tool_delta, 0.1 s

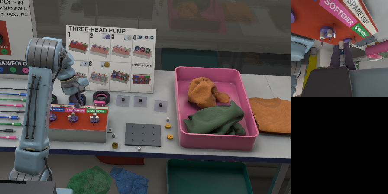R -219 1046 1287, 32 92 -24, 61 0 79, 10. Camera 1177, 3 61 79, 100 -5 0

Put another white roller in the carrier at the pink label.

R496471508495500489490
